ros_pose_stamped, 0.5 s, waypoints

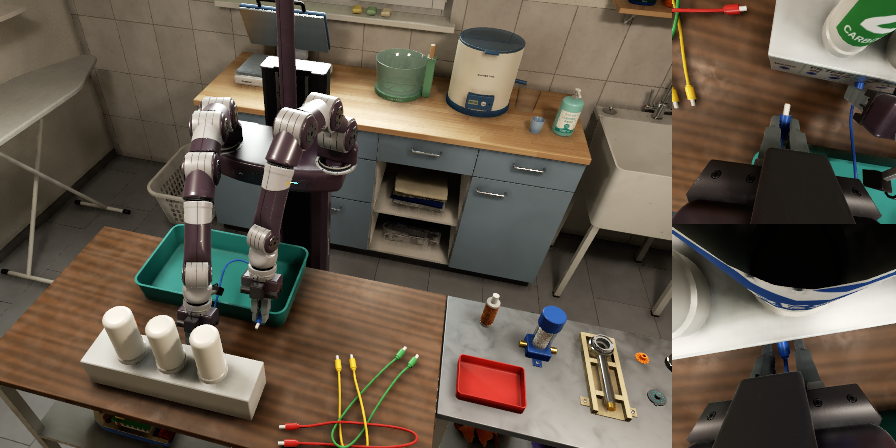R 645 -39 49, 31 0 -95, 1 -100 1, 30. L 568 114 139, 31 1 -95, 1 -100 0, 14. Base. Camera 1285 458 1148, -73 -16 -66, -23 97 3
right_pose: {position: {x: 0.6449, y: -0.0391, z: 0.0491}, orientation: {x: 0.988, y: 0.008, z: 0.157, w: 0.002}}
right_gripper: {position: 0.0303}
left_pose: {position: {x: 0.5677, y: 0.1138, z: 0.1386}, orientation: {x: -0.987, y: -0.007, z: -0.158, w: 0.002}}
left_gripper: {position: 0.0142}
base: {forward: 0.0000, left: 0.0000, turn_left: 0.000}

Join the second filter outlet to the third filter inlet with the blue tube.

right_pose: {position: {x: 0.6291, y: -0.0471, z: 0.1602}, orientation: {x: 0.978, y: 0.038, z: 0.204, w: -0.006}}
right_gripper: {position: 0.0262}
left_pose: {position: {x: 0.5685, y: 0.1140, z: 0.1381}, orientation: {x: -0.988, y: -0.006, z: -0.157, w: 0.002}}
left_gripper: {position: 0.0000}
